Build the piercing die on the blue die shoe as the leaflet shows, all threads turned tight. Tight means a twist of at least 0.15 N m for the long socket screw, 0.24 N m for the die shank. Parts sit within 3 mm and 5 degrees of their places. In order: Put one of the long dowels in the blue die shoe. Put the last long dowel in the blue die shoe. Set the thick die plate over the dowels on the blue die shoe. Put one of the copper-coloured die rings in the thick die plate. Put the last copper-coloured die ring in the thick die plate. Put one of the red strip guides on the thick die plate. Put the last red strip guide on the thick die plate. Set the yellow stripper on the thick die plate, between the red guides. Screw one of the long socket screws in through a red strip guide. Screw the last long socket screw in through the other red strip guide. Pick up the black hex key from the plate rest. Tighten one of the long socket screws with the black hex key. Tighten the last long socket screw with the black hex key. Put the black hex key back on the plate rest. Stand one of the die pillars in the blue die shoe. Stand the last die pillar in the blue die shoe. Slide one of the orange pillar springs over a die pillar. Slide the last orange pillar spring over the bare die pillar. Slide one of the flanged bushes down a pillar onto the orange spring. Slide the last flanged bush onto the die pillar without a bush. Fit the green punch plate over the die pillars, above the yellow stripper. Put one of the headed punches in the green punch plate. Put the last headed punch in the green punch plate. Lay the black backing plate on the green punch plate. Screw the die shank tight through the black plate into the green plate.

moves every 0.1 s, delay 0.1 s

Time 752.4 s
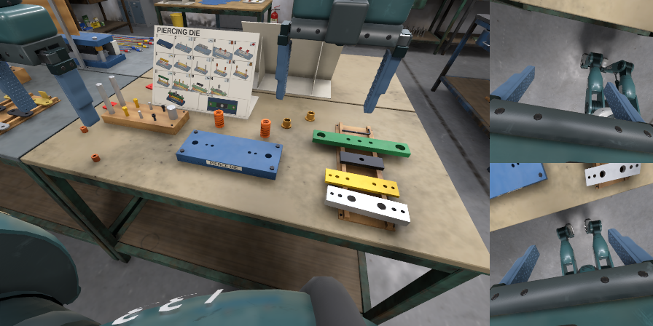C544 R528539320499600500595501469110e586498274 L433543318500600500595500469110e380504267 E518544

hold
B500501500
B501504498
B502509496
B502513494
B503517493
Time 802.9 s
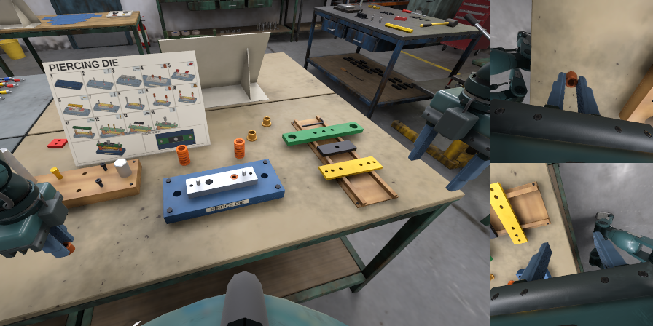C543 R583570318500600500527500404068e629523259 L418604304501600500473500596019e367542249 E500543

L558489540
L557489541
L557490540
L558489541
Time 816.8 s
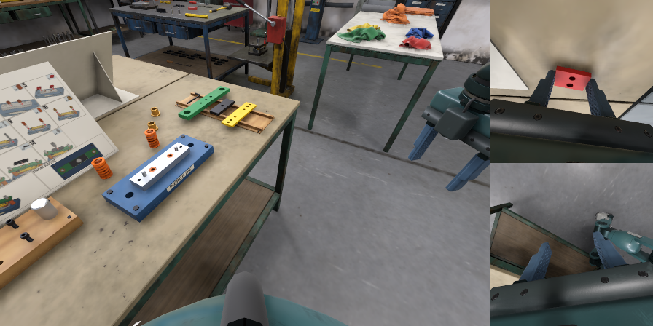C543 R583569318500600500527500404068e629523259 L299615300470590531429501430050e366542233 E500543

L527459480
L534453473
L538451470
L540452470500500500500
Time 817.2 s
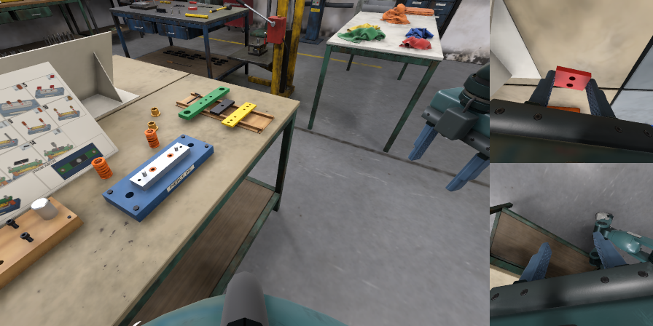C543 R583569318500600500527500404068e629523259 L314594288470590531429501430050e369545210 E500543

L542453471
L546456477499503499500
L550461485498506499500
L552476503497510498500e504500492
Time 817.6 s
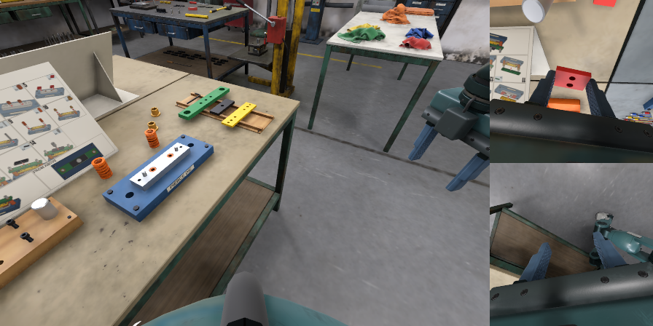C543 R583569318500600500527500404068e629523259 L330578280471590531426500432050e375544196 E500543

L553492521497515498500e496500508
L553504534497518498500e491498518
L554509537497519498500e489496523
L554511538497520498500e488496527
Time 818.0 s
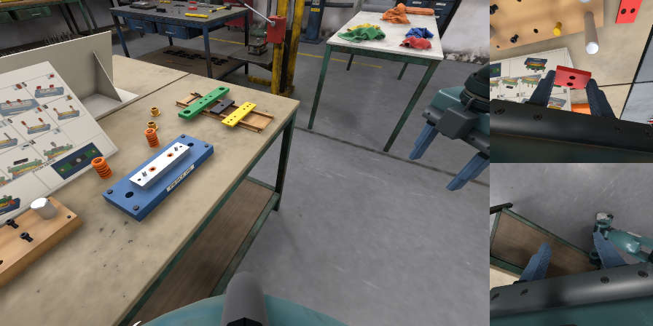C543 R583569318500600500527500404068e629523259 L352577291480592533413498451049e373544201 E500543

L553513538498520498500e488495532
L553513539499520498500e489496535
L552513538499519498500
L551512538500519498500
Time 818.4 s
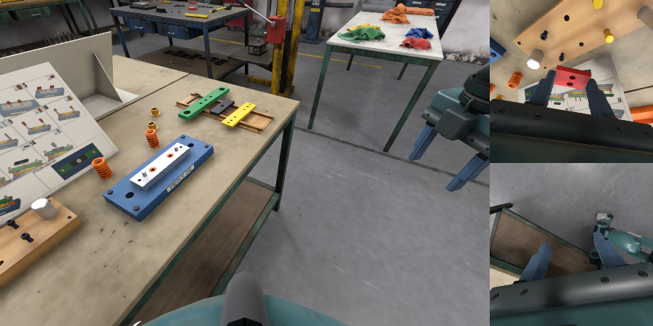C543 R583570318500600500527500404068e629524259 L377584310493594534402500481049e368542215 E500543

L553513538500520498500
L552512537501519499500
L552512537502519499500
L552513537502519499500
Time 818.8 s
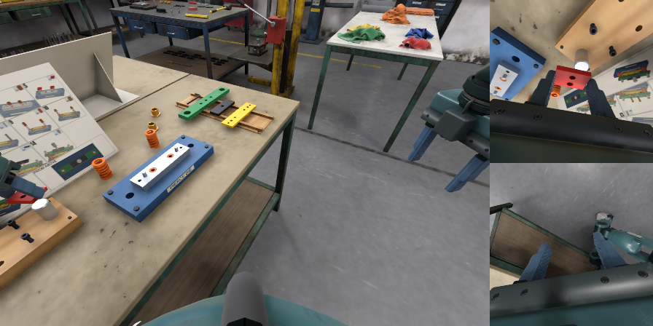C543 R583570318500600500527500404068e629524259 L399589325504593536400501509049e366540235 E500543

L551512537502519499500
L551512538503519499500
L550512537504519499500
L547513535504517499500
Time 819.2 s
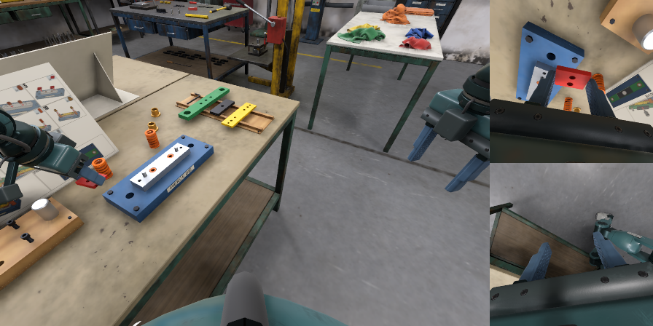C543 R583570318500600500527500404068e629524259 L418594339514592536406501533049e369540256 E500543

L542513531504515499500
L531513523504511499500
L518510515503507500500e508501517
L508505507
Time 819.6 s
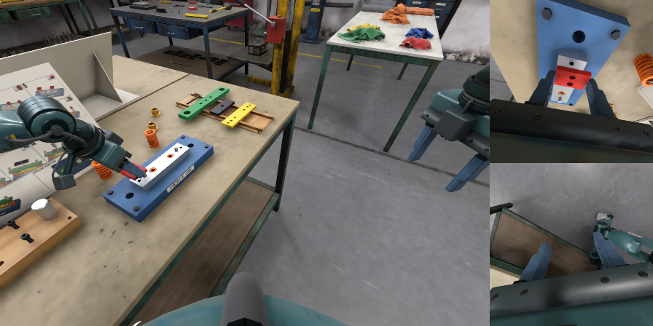C543 R583570318500600500527500404068e629524259 L432600349521590537413500549049e375542269 E500543

L502500503501501500500
hold
hold
hold
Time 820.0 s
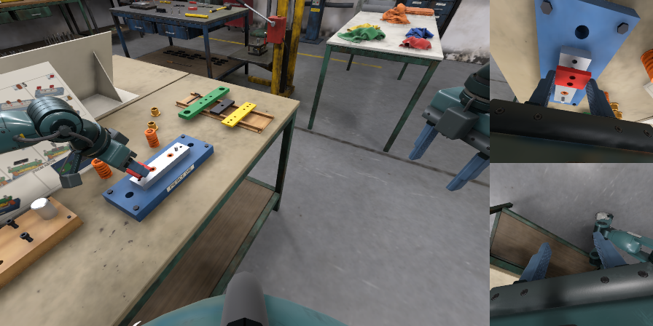C543 R583569318500600500527500404068e629523259 L432599350521590538413500550049e375541270 E500543

hold
hold
L499499499
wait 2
L500500500
hold
L500501500500500499500
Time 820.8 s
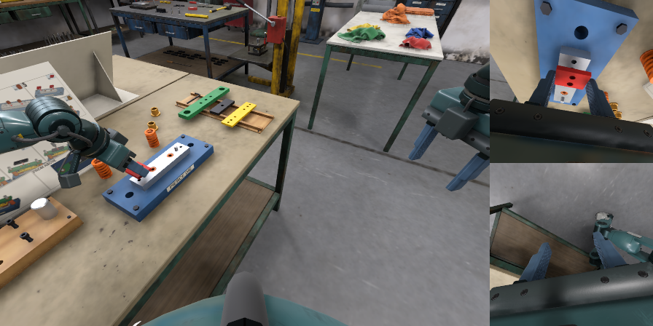C543 R583569318500600500527500404068e629523259 L432599350521590538413500549049e375541270 E500543

L500504499501500498500
L500506499502500498500
L500507499
L500507500
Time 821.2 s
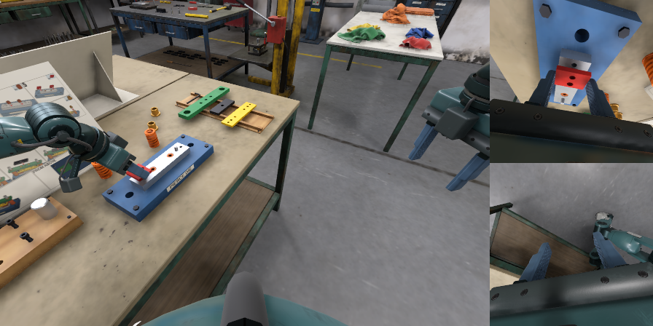C543 R583569318500600500527500404068e629523259 L432601349523589540413501550049e374542269 E500543

L499509500
L500509500
L500508500
L500506500
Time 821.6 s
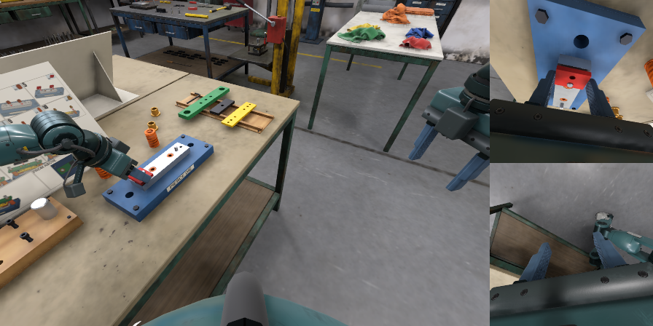C543 R583569318500600500527500404068e629523259 L432605349523589540413501550049e375543269 E500543

hold
hold
hold
L500502500499500500518
hold
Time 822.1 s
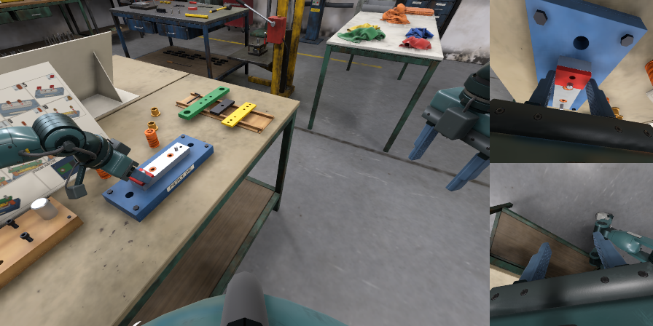C543 R583569318500600500527500404068e629523259 L432605350523589540413500550049e375544269 E500543

hold
hold
hold
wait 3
L500489500500500500503
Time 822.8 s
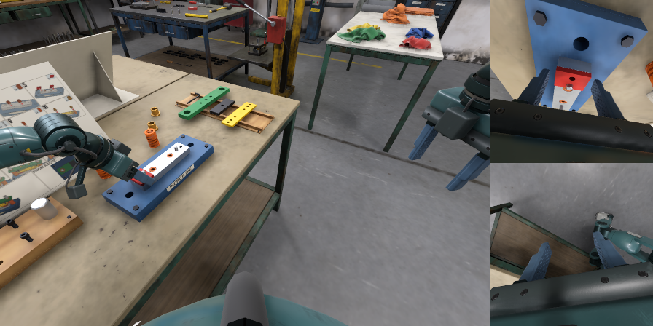C543 R583569318500600500527500404068e629523259 L432606350523589539413501550067e375544269 E500543

L498478498500499499500
L489472490497492497500
L478473481494483495500
L469477472491476492500
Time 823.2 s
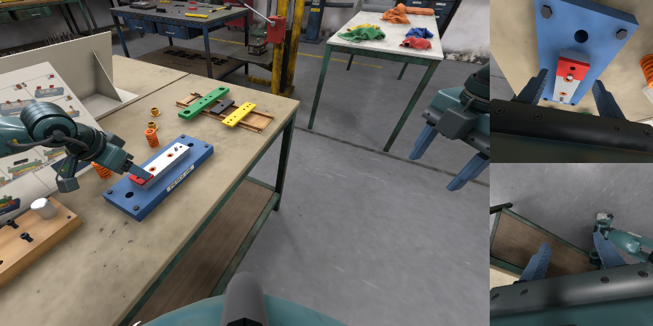C543 R583569318500600500527500404068e629523259 L429597347522590538410504543070e372541264 E500543

L463482467489471491500
L460487464488469491500
L460489464488468491500
L460490464488467492500
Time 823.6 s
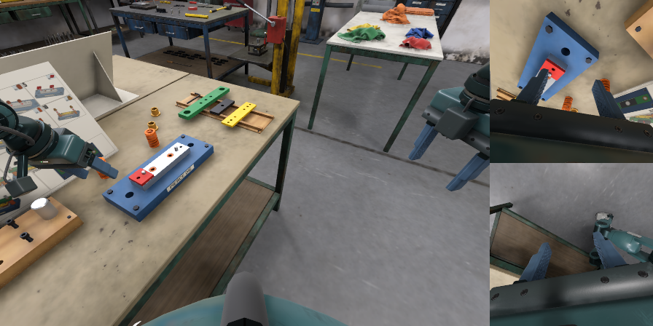C543 R583569318500600500527500404068e629523259 L413590333519592533402520501070e367540246 E500543

L460489464489467493500
L460489463489467493500
L460489463490467494500
L460490464490467495500
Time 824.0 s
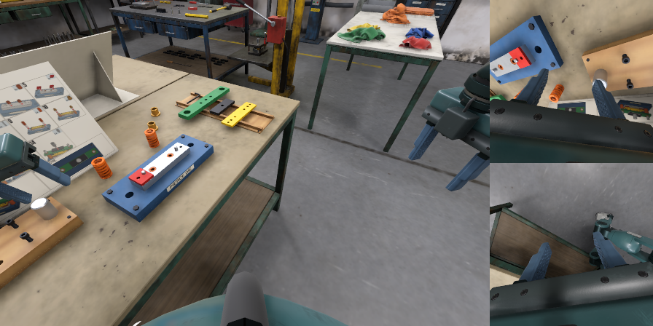C543 R583569318500600500527500404068e629523259 L395585315515595526420527447070e366540230 E500543

Re500499500 L459489464490466495500e503505467
L459489464491466495500
L460490464491466496500
L459490464491466497500
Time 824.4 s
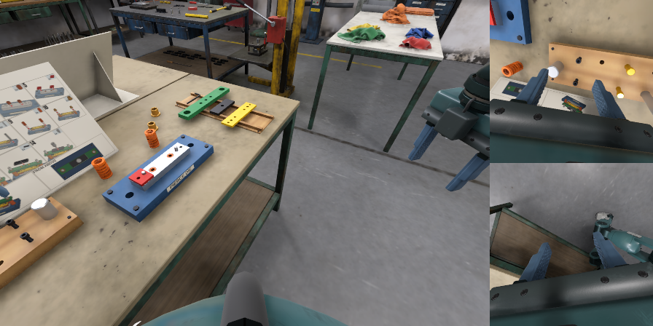C543 R583570318500600500527500404068e629523259 L380581302512597521452524416070e368541216 E500543

L460490464491466497500
L460492464492466498500e506502480
L459494463492466499500e506502482
L459498463493465499500e507503481
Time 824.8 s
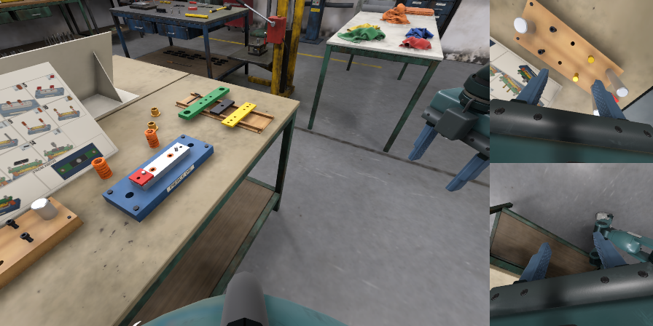C543 R583569318500600500527500404068e629523259 L363577287507599514499514401070e370542207 E500543

L460505464493466500500
L463520466494469500500
L466534469495471501500
L470546473496474501500e507502486
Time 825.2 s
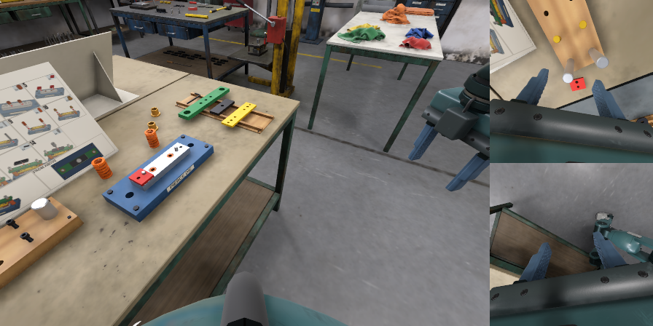C543 R583569318500600500527500404068e629523259 L345585270503600507550504414070e373542199 E500543

L475553477496479501500e505504491
L478554480497482502500e503505495
L482549483498485502500e500504500
L487538487498488501500e500505501
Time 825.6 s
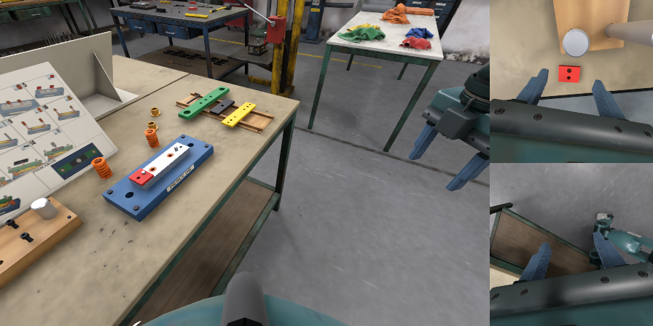C543 R583570318500600500527500404068e629524259 L336604263501600503570501429070e374543197 E500543

L491525492499492501500e499502502
L495512497e500499500
Le500501500
hold
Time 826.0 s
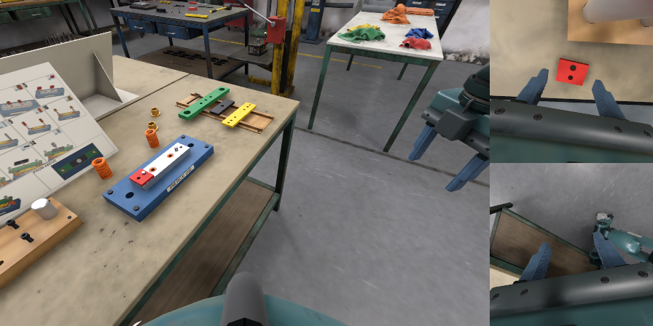C543 R583569318500600500527500404068e629523259 L333613259500600502577501436070e374544198 E500543

hold
L501507501
L502514502
L501517501
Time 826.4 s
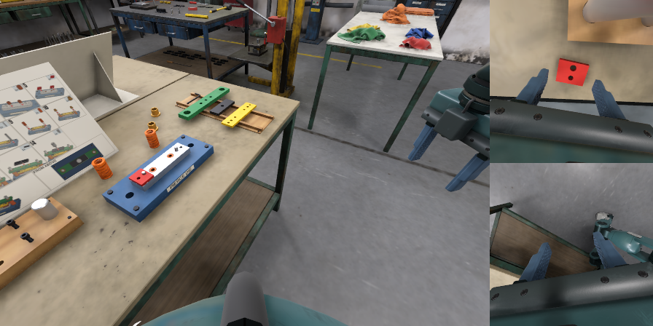C543 R583570318500600500527500404068e629523259 L333615260500600502577501436070e374544198 E500543

L500514500
L500508500
hold
hold
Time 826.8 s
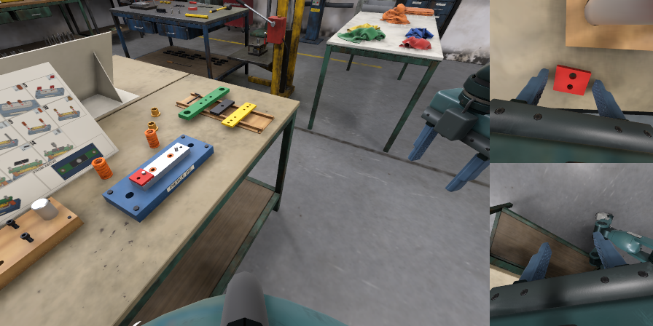C543 R583570318500600500527500404068e629523259 L334620260500600502577501436070e373545199 E500543

hold
L500500500500500500460
L500500500500500500460
L500500500500500500460
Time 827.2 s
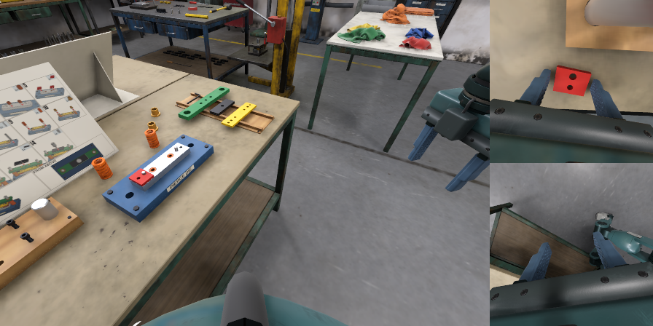C543 R583570318500600500527500404068e629523259 L334620260500600502577501436055e373545199 E500543

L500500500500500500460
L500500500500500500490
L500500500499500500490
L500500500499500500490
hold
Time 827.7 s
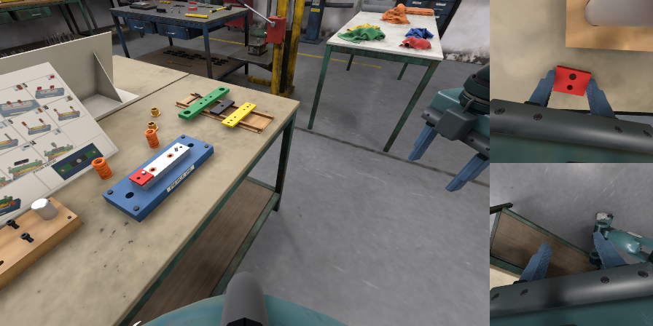C543 R583570318500600500527500404068e629523259 L334620260500600501577501436050e373545200 E500543

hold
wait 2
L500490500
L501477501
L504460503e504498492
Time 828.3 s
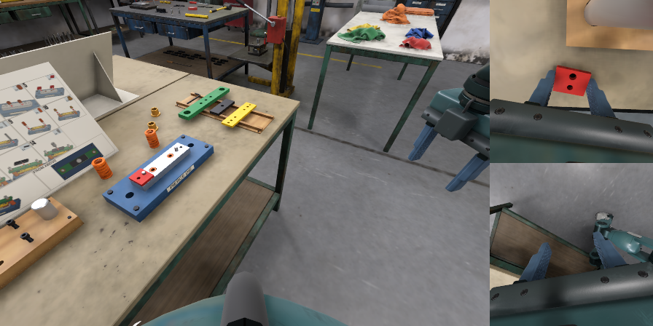C543 R583570318500600500527500404068e629523259 L334616260500600501577501436050e374544199 E500543

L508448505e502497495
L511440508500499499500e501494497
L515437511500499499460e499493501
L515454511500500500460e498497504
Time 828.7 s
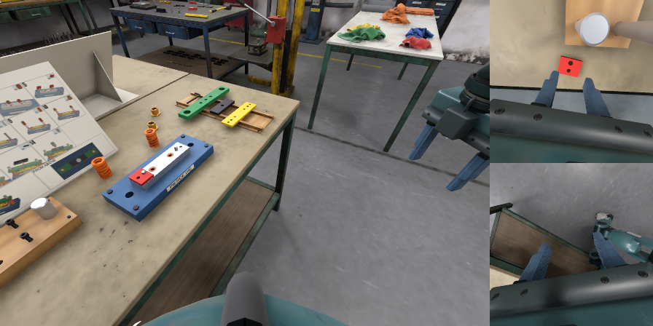C543 R583569318500600500527500404068e629523259 L339589264500600502577501437029e374542197 E500543

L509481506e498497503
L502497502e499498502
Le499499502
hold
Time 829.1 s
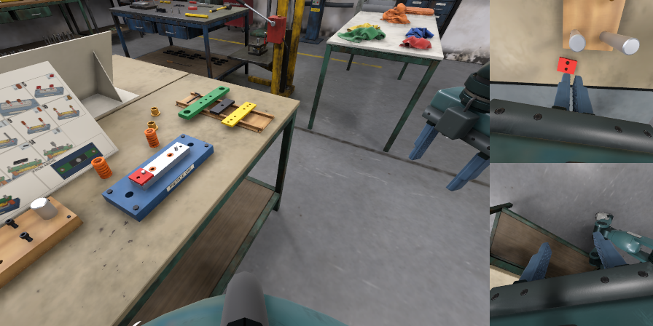C543 R583569318500600500527500404068e629523259 L340586265500600501577501436000e374541198 E500543

hold
R500500500 L498508498500500500540
L495518496500500500540
L492531494500501500540
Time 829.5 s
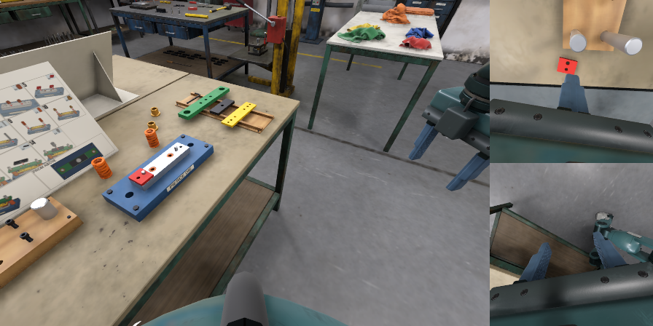C543 R583569318500600500527500404068e629523259 L339590264500600501577501436007e374541197 E500543

Re500500500 L490541493500501500540e501505498
L490545492500501500540e501508499
L491542493500501500540
L494532495500501500536
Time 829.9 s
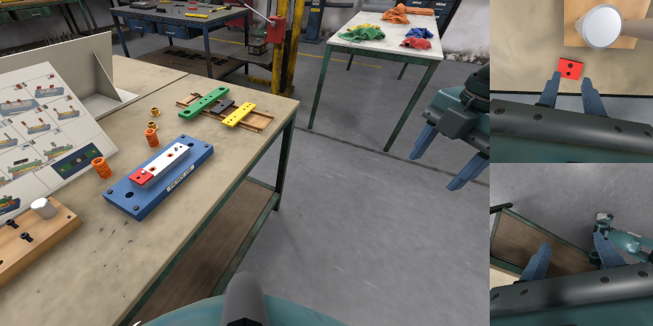C543 R583569318500600500527500404068e629523259 L335608261500600501576500435043e374543198 E500543

L496521496
L498510498
hold
hold
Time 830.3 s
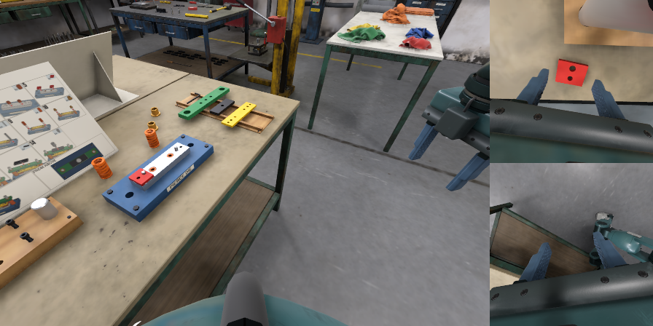C543 R583569318500600500527500404068e629523259 L334613260500600501576500435070e374543198 E500543

hold
L501507500
L501514501501500500500
L500516501
L500514500
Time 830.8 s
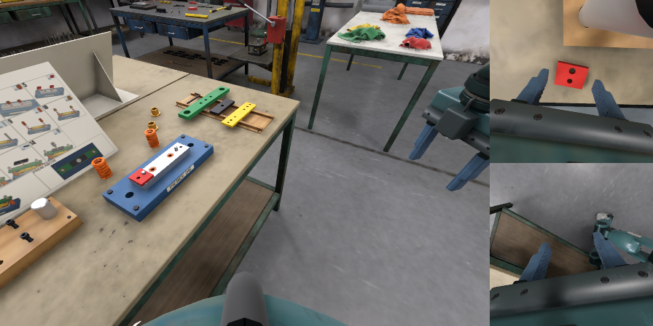C543 R583569318500600500527500404068e629523259 L334618260500600502576501435070e374543199 E500543

L500509500e501504499
L500503500
L500500500500499500500
hold
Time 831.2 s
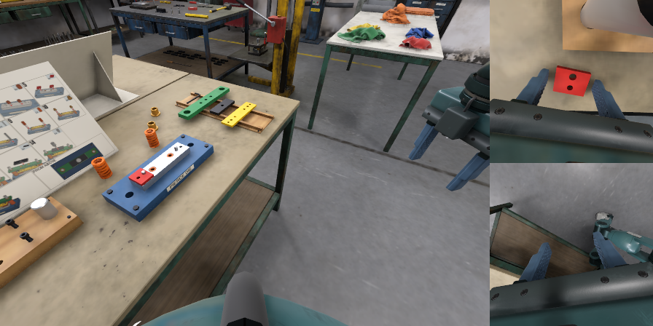C543 R583569318500600500527500404068e629523259 L334620260500600502576501435070e373544199 E500543

hold
L500500500500500500460
L500500500500500500460
L500500500500500500460
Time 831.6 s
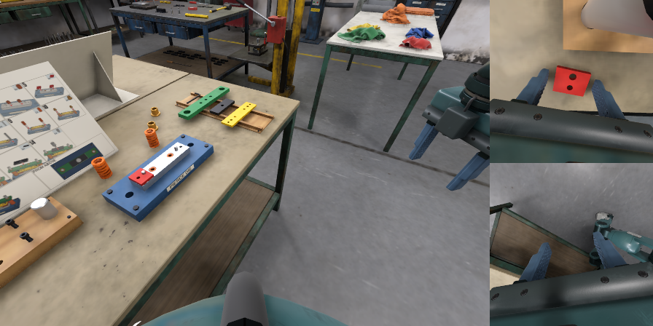C543 R583569318500600500527500404068e629523259 L334620260500600502576501435063e373544199 E500543

L500500500500500500460
L500500500500500500460
L500500500500500500490
L500500500500500500490
L500500500500500500490
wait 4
L500489500
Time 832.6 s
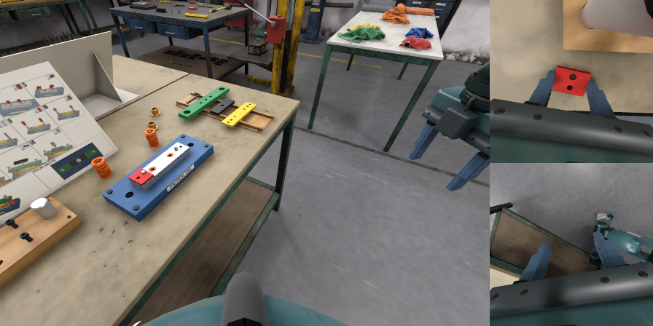C543 R583569318500600500527500404068e629523259 L334620260500600502576501435050e373544199 E500543

L501476501
L504460503
L507448505e503496494
L511439508e501495497
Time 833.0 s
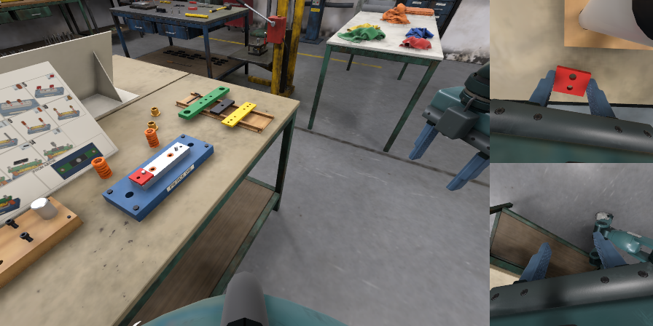C543 R583569318500600500527500404068e629523259 L335608261500600502576501435050e375542197 E500543

L515437511e499495501
L523441517
Re500499500 L530449522e495487511
L538468527e494487513
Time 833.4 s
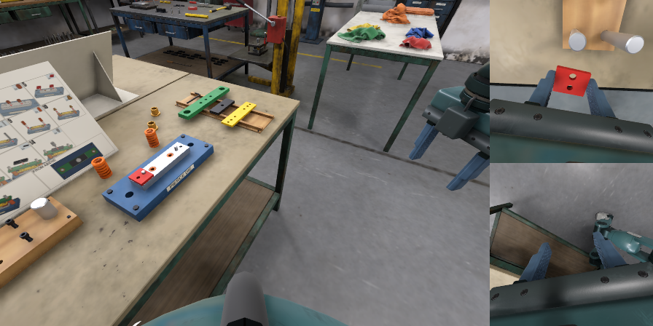C543 R583569318500600500527500404068e629523259 L343582266500600502576502435050e373539199 E500543

L541487528e494493513
L534499523e494500514
L523503516
L511503508
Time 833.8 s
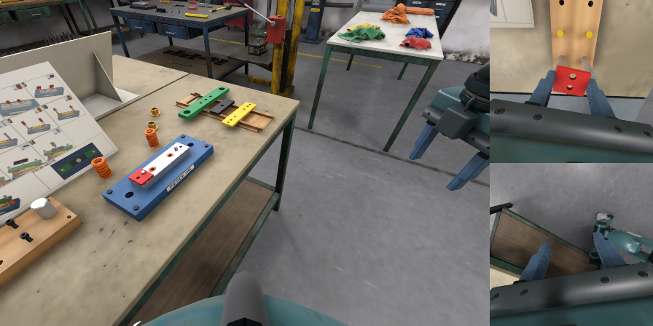C543 R583569318500600500527500404068e629523259 L358577276500600501576501435050e371537204 E500543

hold
hold
hold
B501499502
B503496508
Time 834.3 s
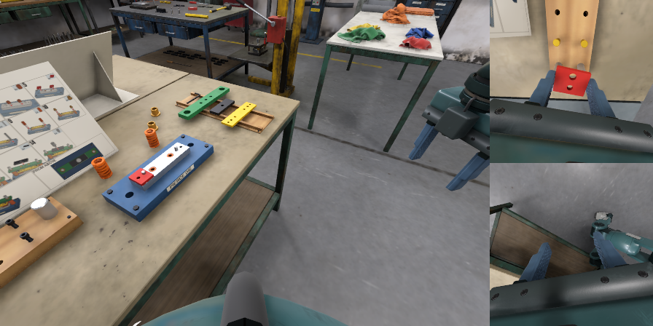C543 R583569318500600500527500404068e629523259 L360578278500600502576501435050e371537204 E500543

B507491516
B511486525
B515481534
B519477542
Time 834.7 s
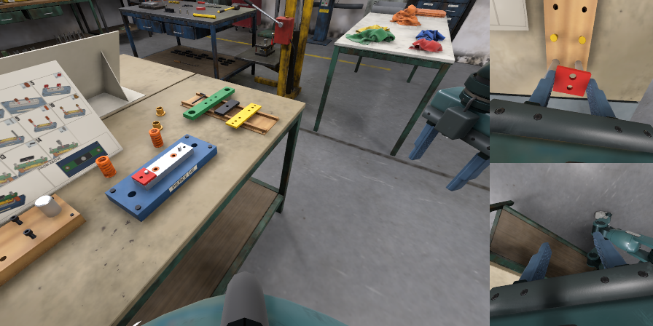C543 R583569318500600500527500404068e629523259 L360578278500600502576501435050e371537204 E500543

B522474548
B524471554
B527468559
B529466564
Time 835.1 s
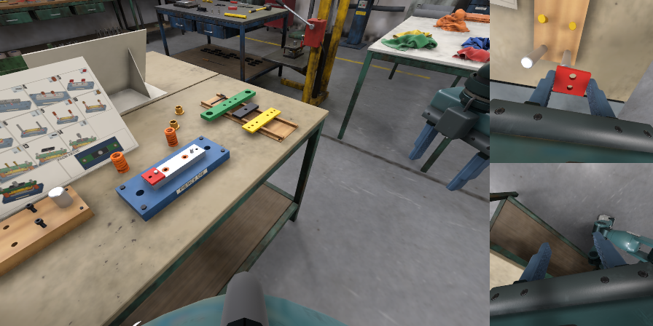C543 R583569318500600500527500404068e630523264 L360578278500600502576501435050e373537203 E500543

B531465566
B531464569
B532464569
B532464569
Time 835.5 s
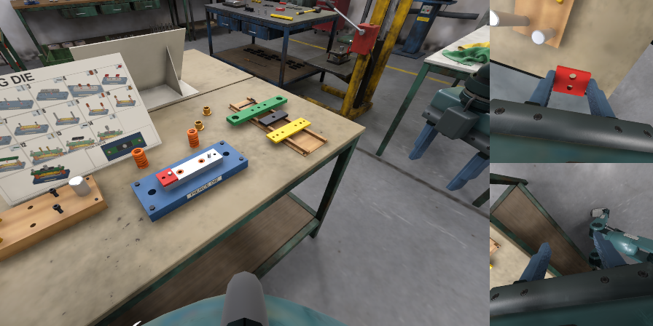C543 R583569318500600500527500404068e630523264 L360578278500600502576501435050e373537203 E500543

B531464568
B529465565
B527468561
B525471555
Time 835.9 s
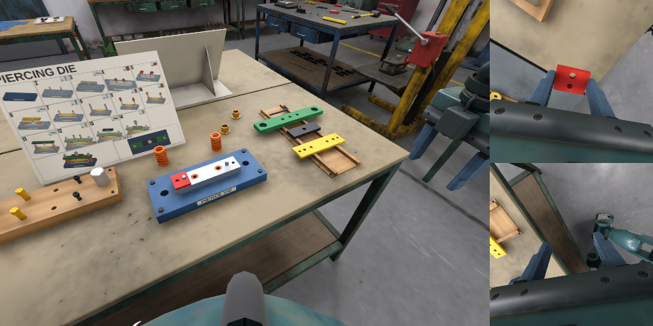C543 R583569318500600500527500404068e630523263 L359578278500600502576501435050e373537203 E500543

B523473551
B520476544
B516480536
B512485528
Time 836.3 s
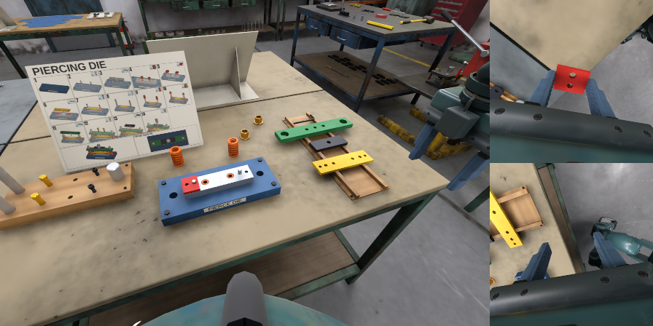C543 R583569318500600500527500404068e629523261 L359578278500600502576501435050e372537203 E500543

B508490519
B504494511
hold
hold
